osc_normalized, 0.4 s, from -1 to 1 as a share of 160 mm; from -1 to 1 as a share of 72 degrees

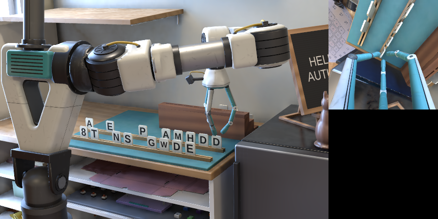R 509 -299 79, 0 0 -100, 100 -7 0, 21, tips 0 -17 199, 15 9 200, -14 8 200. Base. Camera -1032 -938 615, 85 46 -27, 46 -89 -5

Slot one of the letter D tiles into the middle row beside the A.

[-0.001, 0.002, -0.146, 0.006, -0.002, 0.000, 0.92, 0.000, 0.043, 0.000, -0.047, -0.024, -0.001, 0.047, -0.028, 0.001, 0.000, 0.000, 0.000]
